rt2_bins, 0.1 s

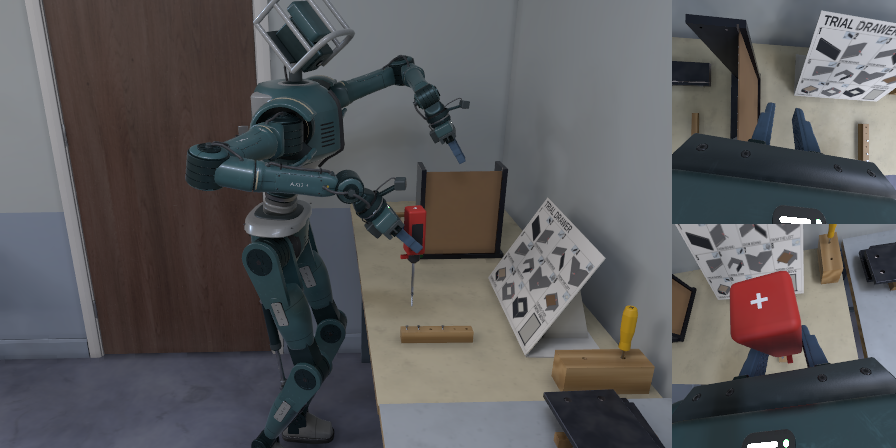R 391 -399 290, 68 25 -69, 34 -94 -1, 42. L 503 103 361, 52 0 -85, 0 -100 0, 26. Base. Camera 439 -1667 829, -16 92 -36, 98 17 -1

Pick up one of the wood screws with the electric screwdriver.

0 128 128 128 128 128 128 181 128 128 128 128 128 128 196 120 133 117
